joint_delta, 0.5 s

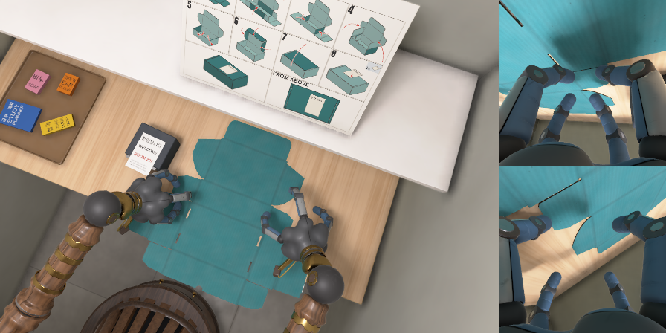R joints 77 16 -67 92 43 -69 -36, 711 -336 75, 53 36 -77, 72 30 63, 127, tips 0 -75 180, 72 0 179, 0 72 179, -72 0 179. L joints -42 4 25 99 9 -76 -52, 644 6 51, 37 -30 -88, -29 86 -41, 52, tips 0 41 179, 30 0 179, 0 -31 179, -31 0 179. Torso joints 519. Base. Camera 572 -262 1134, 21 8 -97, 35 -94 0

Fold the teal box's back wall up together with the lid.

R415563576402643497628498t500503499i500500500m500500500r500500500 L391421374560262551891480t500488498i491500496m500509496r510500496 B500500500
